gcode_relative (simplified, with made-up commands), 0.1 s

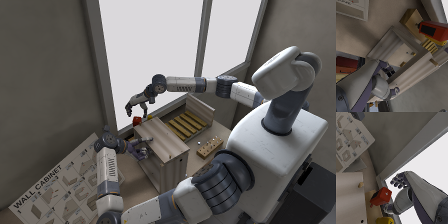R 682 16 252, 3 2 -100, 75 66 4, 62, tips 15 8 124, 21 85 126, 4 85 125, -12 86 122, -28 88 110. L 482 94 251, -30 -95 0, -1 1 100, 38, tips 15 -20 124, 24 -73 125, 6 -73 126, -10 -40 66, -21 -39 59. Base. Camera -71 545 1031, 54 -55 -64, -69 -73 4

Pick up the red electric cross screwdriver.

T1 G91 G1 X0.9 Y1.8 Z-13.1 A-0.5 B0.0 C-0.6 S61.9
T2 G91 G1 X0.0 Y0.0 Z0.0 A0.0 B0.0 C0.0 S38.1
